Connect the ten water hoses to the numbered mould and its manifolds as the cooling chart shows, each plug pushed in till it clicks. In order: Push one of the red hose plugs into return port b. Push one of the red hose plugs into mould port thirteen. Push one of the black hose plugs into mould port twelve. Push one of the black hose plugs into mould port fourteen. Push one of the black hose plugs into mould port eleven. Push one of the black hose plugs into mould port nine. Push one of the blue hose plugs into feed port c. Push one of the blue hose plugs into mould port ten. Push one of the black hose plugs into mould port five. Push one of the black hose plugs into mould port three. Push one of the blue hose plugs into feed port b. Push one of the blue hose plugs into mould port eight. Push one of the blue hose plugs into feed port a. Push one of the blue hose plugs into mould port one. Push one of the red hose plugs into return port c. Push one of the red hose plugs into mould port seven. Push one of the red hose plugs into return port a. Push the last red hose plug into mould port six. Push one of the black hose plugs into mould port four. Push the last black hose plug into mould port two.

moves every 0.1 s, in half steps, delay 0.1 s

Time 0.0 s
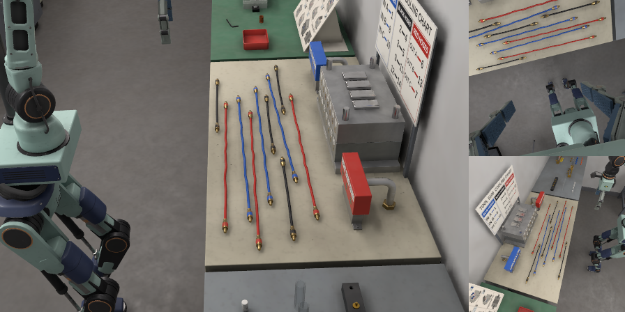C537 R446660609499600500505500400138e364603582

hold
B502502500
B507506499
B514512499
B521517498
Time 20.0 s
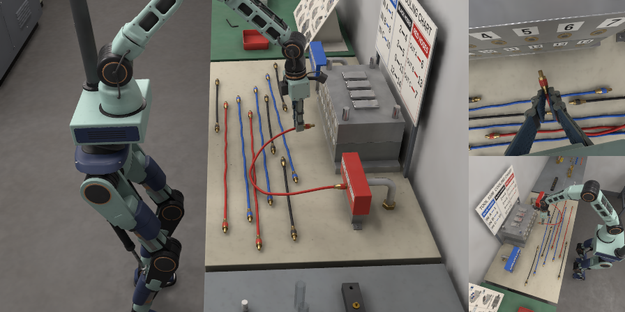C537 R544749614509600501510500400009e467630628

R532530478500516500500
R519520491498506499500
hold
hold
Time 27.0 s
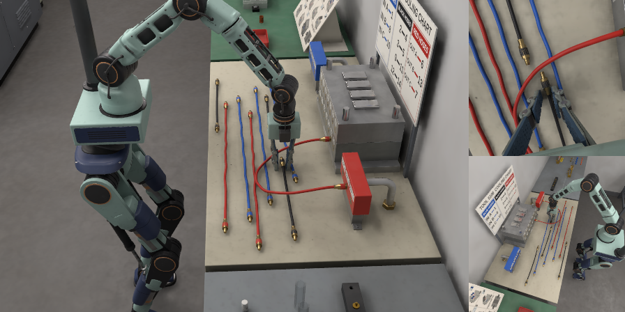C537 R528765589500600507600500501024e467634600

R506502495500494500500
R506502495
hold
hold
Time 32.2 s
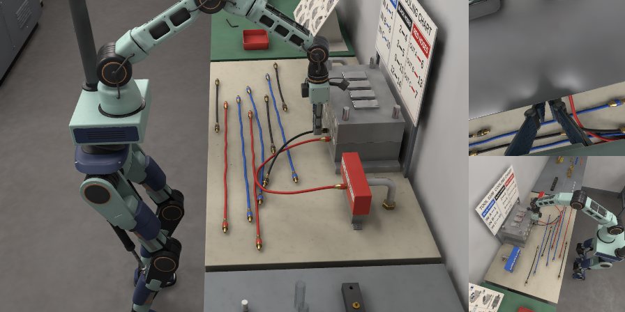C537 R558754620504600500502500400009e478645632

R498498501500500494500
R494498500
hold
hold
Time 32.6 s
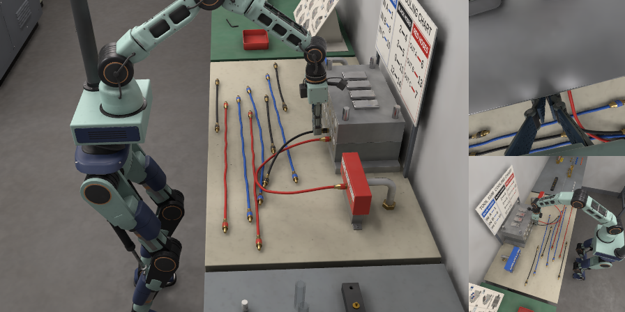C537 R558754621507600500502500400009e476642632

R498498499500500500514
R500498500
R502496501
R500492500500502500500
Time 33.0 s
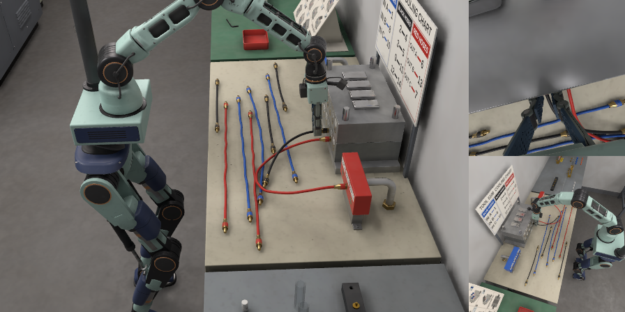C537 R558753621507600500502500400024e476642632

R495470496500514500500
R489446488499530502500
R475446471501544502500
R459462456503556505500
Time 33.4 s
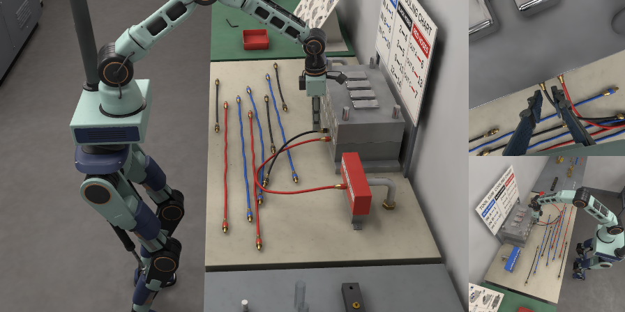C537 R555744618506600499481500402024e473637633

R448478444502562507500
R449488442503560505500e485482500
R447492440503560505500
R447494442505560506500
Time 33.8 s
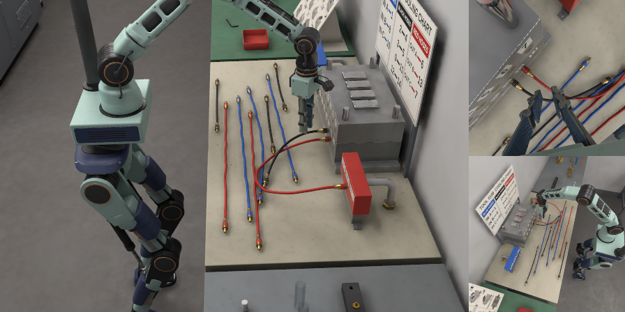C537 R544741605502600499438500421024e469632632

R445494441505562506500
R447494442505560504500
R447494442505560504500
R447492440505562504500
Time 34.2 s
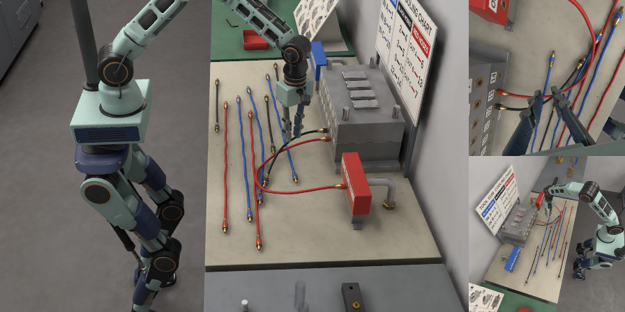C537 R533739591499600503409500458024e466628628

R445492441508562502500
R445494441506560502500
R447494442506560500500
R452494445506556500500
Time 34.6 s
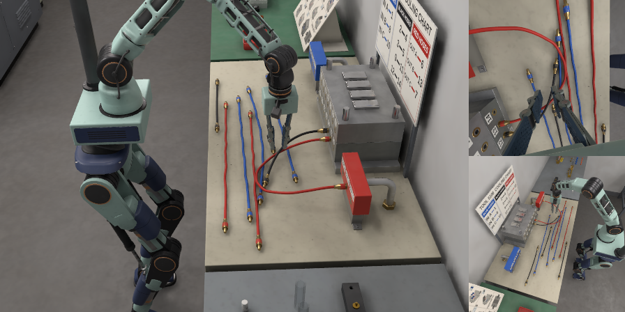C537 R522738580500600508400500499024e464626624

R460494454504546499500
R468496467504534501500
R484498483502520501500
R495500494
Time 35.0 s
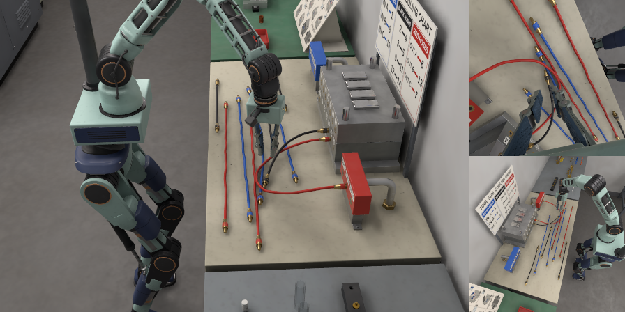C537 R515737571503599511405500530024e461624620

hold
hold
R504526516498498499500
R508554530e522518517
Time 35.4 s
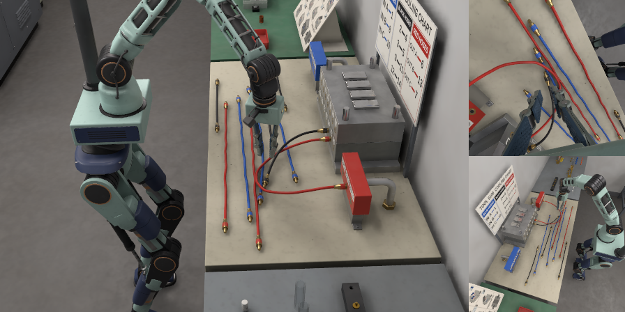C537 R515739572504599511405500531024e461624620

R509572532498498501500
R507578525498496501500
R504574516
R501566509
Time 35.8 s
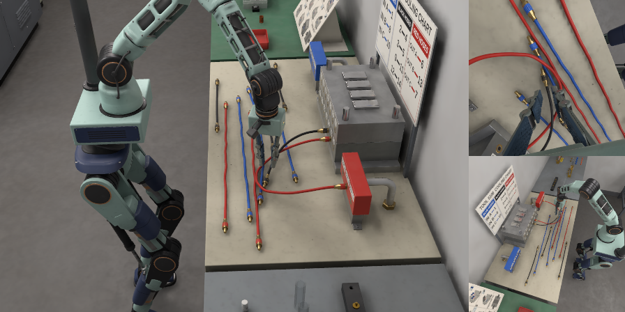C537 R516755577503600509404500529024e468631622

R501550502
R500534500
R500516500
hold
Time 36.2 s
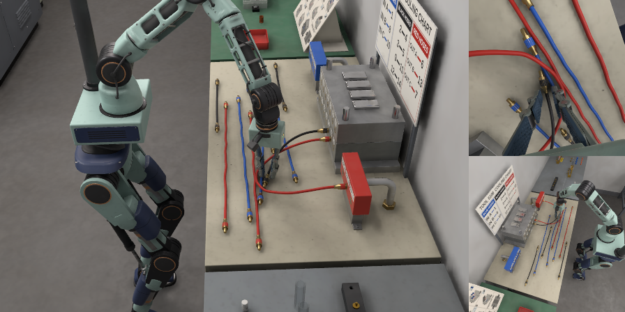C537 R516763578503600509404500529024e472634621

hold
R500502500
hold
hold
R500502500500500500477
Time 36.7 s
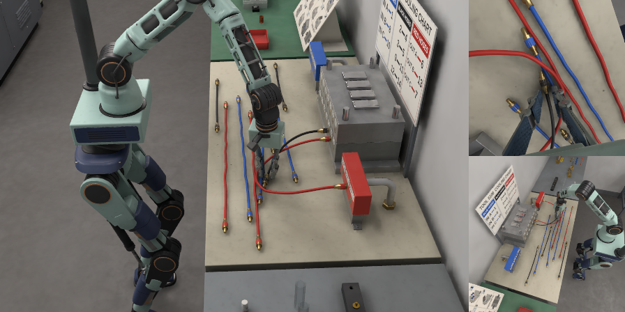C537 R516763578503600509404500529024e472634621

hold
hold
hold
hold
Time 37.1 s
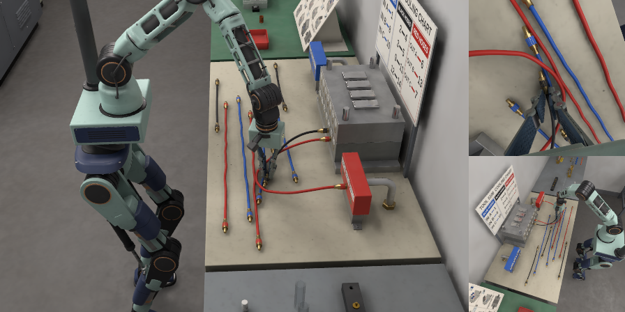C537 R516763578503600509404500529010e472635621

hold
R500496500
R500472500
R499444502500498500500
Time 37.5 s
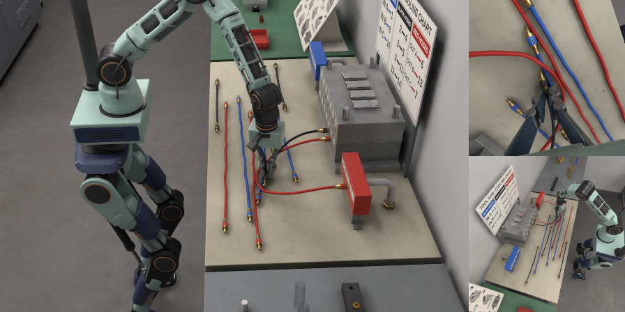C537 R516762578503600509404500529009e472634621

R499420504496484501500
R496414505491470503500
R496436507486456504500
R498462508485446502500
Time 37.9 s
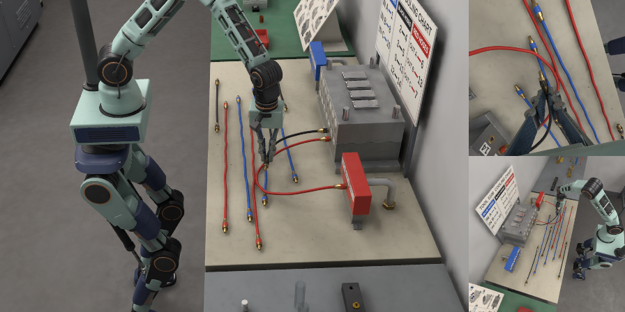C537 R515746579501600505401501514009e464626625

R500478508485444502500
R502484513487444500500
R510490516490442499500
R519496519492442498500
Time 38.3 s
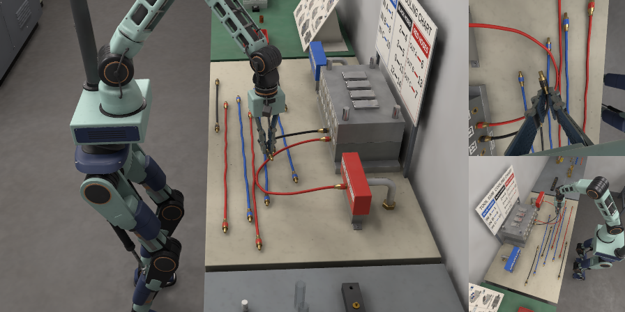C537 R516741581502600494404501471009e458621628

R531502522494442498500
R539506524498442499500
R544510526500442500500e514512494
R546510527500442500500
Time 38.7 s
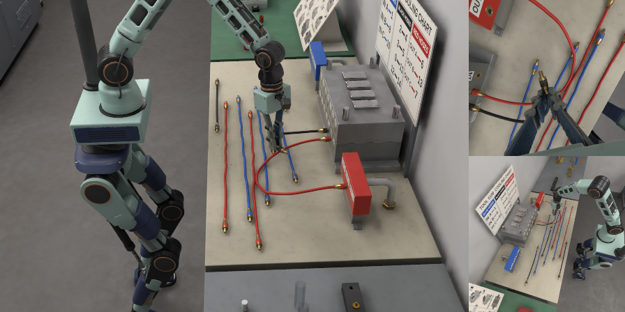C537 R523742586506600493427500432009e457620628

R546510529500442500500
R546510529500442500500
R546512527500442500500
R548514527500444500500
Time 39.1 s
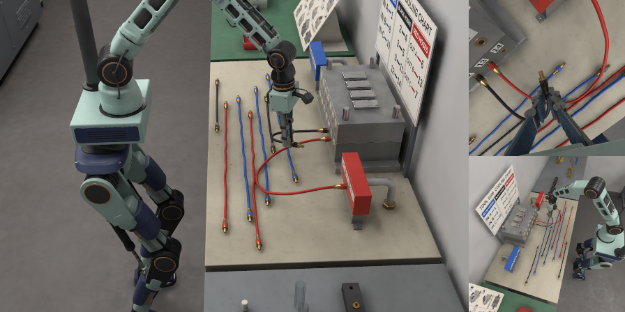C537 R534745593508600497469499405009e462625625

R554524527502448501500
R561534527502456499500
R553538518501474498500
R539532510499490498500
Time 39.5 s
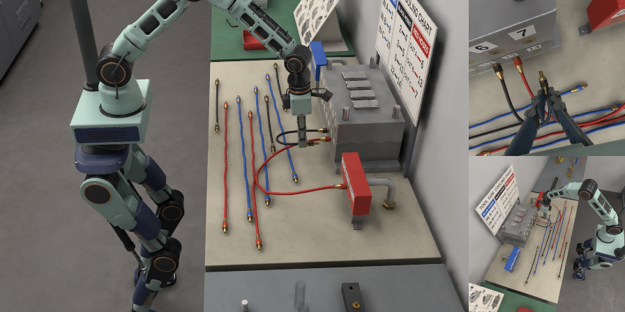C537 R545750599508600500499500400009e468631622

R522518505
R508506502501500498500
hold
hold
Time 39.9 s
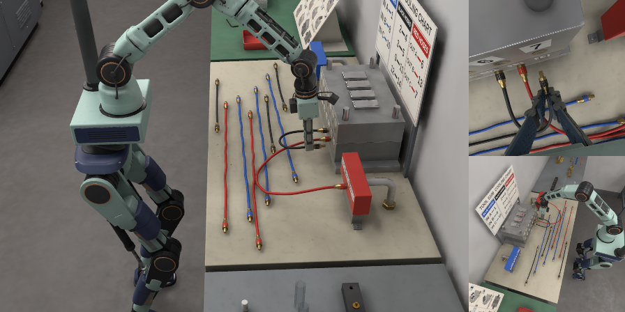C537 R549754600510600500501500400009e472636622

R512498489499500502500
R525496480501502504500
R526498485501502504500
R519500493
